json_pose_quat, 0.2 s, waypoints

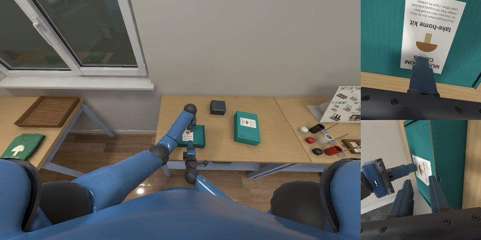R 425 -64 117, 92 -3 -38, -38 1 -92, 29. L 569 -59 90, 5 0 -100, 5 100 0, 0. Base. Head 0 55. Camera 105 0 860, 57 0 -82, 0 -100 0
{"right": {"position": [0.425, -0.064, 0.117], "rotation": [0.385, -0.580, 0.597, -0.400], "gripper": 0.029}, "left": {"position": [0.569, -0.059, 0.090], "rotation": [0.026, 0.027, 0.999, -0.001], "gripper": 0.000}, "base": [0.000, 0.000, 0.000], "head": [0.001, 0.962]}

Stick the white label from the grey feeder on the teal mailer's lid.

{"right": {"position": [0.423, -0.104, 0.131], "rotation": [0.358, -0.618, 0.600, -0.358], "gripper": 0.044}, "left": {"position": [0.550, -0.057, 0.087]}}
